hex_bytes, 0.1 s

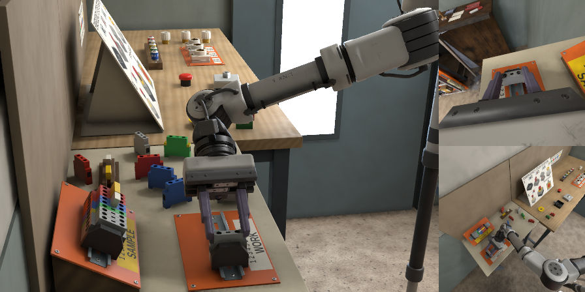R 15 478 843, 13 53 -84, -99 0 -16, 43. Base. Camera 539, 0 38 93, 100 -1 0

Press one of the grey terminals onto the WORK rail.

7CA80081C800800800B5D800800800
